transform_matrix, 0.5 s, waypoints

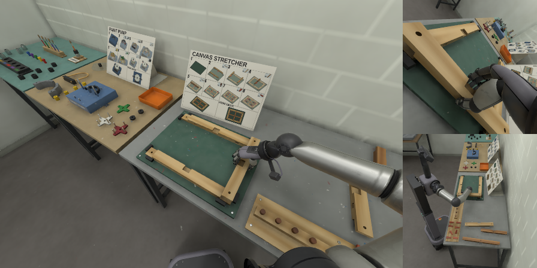R 408 -213 43, -2 1 -100, 61 79 0, 34, tips 12 15 104, 19 62 105, 4 62 105, -11 62 102. Base. Head -8 49. Camera 127 -14 585, 65 -9 -76, -14 -99 0
matrix: -0.792 0.610 -0.020 0.408 0.610 0.793 0.013 -0.213 0.023 -0.002 -1.000 0.043; gripper: 0.034; thumb: 0.012 0.015 0.104; index: 0.019 0.062 0.105; middle: 0.004 0.062 0.105; ring: -0.011 0.062 0.102
base: 0.000 0.000 0.000
head: -0.144 0.859

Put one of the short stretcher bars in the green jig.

matrix: -0.785 0.620 -0.014 0.406 0.619 0.785 0.021 -0.214 0.024 0.007 -1.000 0.029; gripper: 0.019; thumb: 0.016 0.054 0.088; index: 0.017 0.039 0.098; middle: 0.003 0.051 0.102; ring: -0.010 0.055 0.101
